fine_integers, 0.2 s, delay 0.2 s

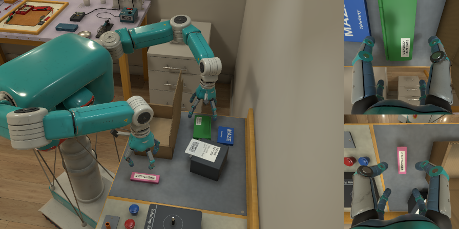R 486 -56 930, 0 0 -100, 35 94 0, 76, tips 0 -45 123, 44 0 123, 0 44 123, -44 0 123. L 497 334 870, -4 -6 -100, -29 -96 7, 126, tips 0 73 123, 73 0 123, 0 -73 123, -73 0 123. Base. Camera 933 -543 1735, -41 61 -68, 83 56 0
48558,-5552,93001,5505,30904,44,7551,0,-4463,12321,4444,0,12302,0,4429,12284,-4424,0,12284,49716,33400,86961,30396,-4484,-408,12610,0,7272,12312,7278,0,12310,0,-7277,12310,-7275,0,12311,0,0,0

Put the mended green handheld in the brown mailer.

48571,-5657,93023,5509,30903,46,7565,0,-4469,12319,4503,0,12283,0,4457,12286,-4457,0,12286,53209,28455,85340,30401,-4487,-231,12610,0,7273,12311,7280,0,12308,0,-7278,12309,-7280,0,12308,0,0,0
